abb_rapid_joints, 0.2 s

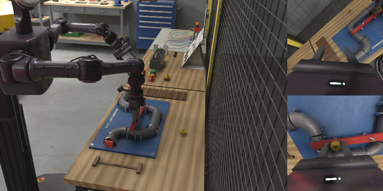R joints 93 10 -106 64 -76 9 163, 567 -48 78, 0 1 -100, 31 95 1, 42. L joints 72 90 -70 113 -42 6 -128, 556 334 237, 66 -39 -64, -73 -54 -42, 67. Torso joints 745. Base. Camera 523 -1260 818, 6 89 -45, 100 -5 2
T_ROB_R: MoveAbsJ [92.8,9.8,-106.1,64.3,-76.4,9.3,163.5], vmax, fine, tool0;
T_ROB_R: g_MoveTo 42.4;
T_ROB_L: MoveAbsJ [71.6,90.1,-69.9,112.8,-41.6,6.2,-127.7], vmax, fine, tool0;
T_ROB_L: g_MoveTo 67.0;
Set_torso [744.7];
Set_base [0.0,0.0,0.0];

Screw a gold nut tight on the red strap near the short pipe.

T_ROB_R: MoveAbsJ [94.1,9.3,-108.4,64.7,-75.0,11.4,147.8], vmax, fine, tool0;
Set_base [0.1,-0.1,0.0];
